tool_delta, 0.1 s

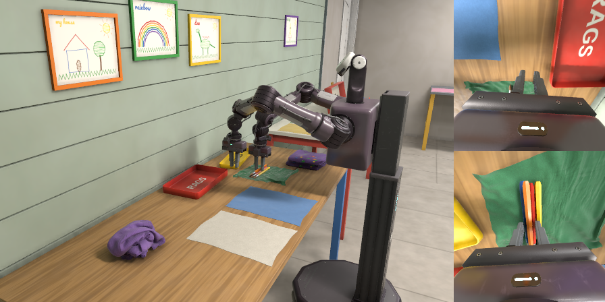R 173 680 1822, 0 100 0, 85 0 -53, 24. L 38 609 1679, 1 100 0, -86 1 51, 18. Base. Camera 1486, 0 31 95, 100 0 0

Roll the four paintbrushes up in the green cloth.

R500501492500500500500 L494503503499500500506
